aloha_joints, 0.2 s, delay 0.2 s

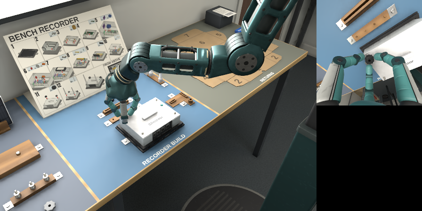R joints -44 8 85 -13 -54 -159, 390 273 869, 0 0 -100, -89 -46 0, 28, tips 0 -22 152, 20 11 152, -20 11 152. Torso joints 822. Base. Camera -182 643 1486, 56 -51 -65, -67 -74 1
[-0.772, 0.138, 1.476, -0.231, -0.947, -2.779, 0.19, 0.000, -0.022, 0.152, 0.020, 0.011, 0.152, -0.020, 0.011, 0.152, 0.822, 0.000, 0.000, 0.000]

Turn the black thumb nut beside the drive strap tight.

[-0.772, 0.138, 1.476, -0.233, -0.949, -2.775, 0.13, 0.000, -0.017, 0.152, 0.016, 0.009, 0.152, -0.015, 0.009, 0.152, 0.822, 0.000, 0.000, 0.000]
